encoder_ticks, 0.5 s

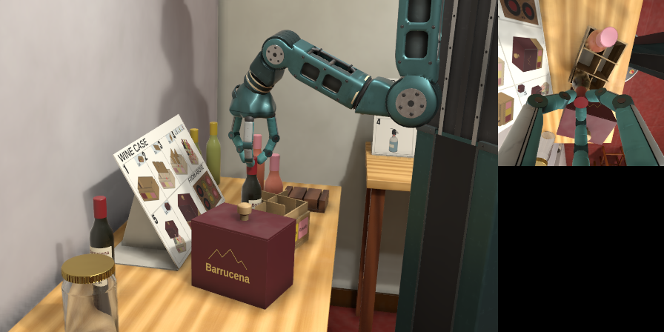R joints 47 -10 124 -13 -76 -163, 266 -233 215, -1 0 -100, -42 91 0, 17, tips 0 -17 151, 15 8 151, -14 8 152. Torso joints 839. Base. Camera 760 811 537, -41 -87 -28, -91 42 2
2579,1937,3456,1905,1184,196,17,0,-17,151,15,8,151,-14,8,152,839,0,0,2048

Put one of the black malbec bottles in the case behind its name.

2575,1928,3427,1899,1224,207,2,0,3,141,-10,-6,135,11,-6,134,839,0,0,2048
